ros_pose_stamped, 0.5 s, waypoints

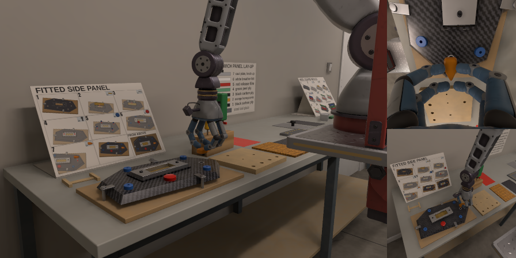R 595 156 79, 1 0 -100, 100 1 1, 18, tips 18 -18 131, 18 16 132, -18 11 130, -18 -11 130. Camera -37 820 311, 71 -68 -18, -69 -72 0
pose: {position: {x: 0.5949, y: 0.1564, z: 0.0794}, orientation: {x: 0.704, y: 0.710, z: 0.006, w: 0.003}}
gripper: {position: 0.0176}
thumb: {thumb_x: 0.0184, thumb_y: -0.0180, thumb_z: 0.1313}
index: {index_x: 0.0184, index_y: 0.0157, index_z: 0.1318}
middle: {middle_x: -0.0184, middle_y: 0.0108, middle_z: 0.1295}
ring: {ring_x: -0.0184, ring_y: -0.0109, ring_z: 0.1295}

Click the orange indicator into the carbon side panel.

pose: {position: {x: 0.5958, y: 0.1647, z: 0.0570}, orientation: {x: 0.704, y: 0.710, z: 0.006, w: 0.002}}
gripper: {position: 0.0029}
thumb: {thumb_x: 0.0184, thumb_y: -0.0153, thumb_z: 0.1299}
index: {index_x: 0.0184, index_y: 0.0112, index_z: 0.1298}
middle: {middle_x: -0.0184, middle_y: 0.0106, middle_z: 0.1296}
ring: {ring_x: -0.0184, ring_y: -0.0119, ring_z: 0.1305}
